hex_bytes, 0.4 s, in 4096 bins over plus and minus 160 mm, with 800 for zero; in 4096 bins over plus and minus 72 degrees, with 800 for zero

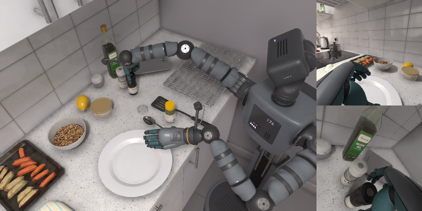R -196 823 965, 0 100 0, -3 0 100, 73, tips 15 3 124, 24 90 126, 6 91 125, -10 40 66, -21 39 60. L -52 773 558, -48 70 53, 88 35 33, 72, tips 15 -3 125, 21 -91 126, 4 -90 125, -12 -91 122, -28 -92 108. Camera 947, -5 74 67, 100 6 0

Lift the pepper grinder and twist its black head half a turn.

8008008008008008009448008EC8017FF72F8018017158018008008008008008008008008008008008003DC800800800800800800800800800800800800800800800
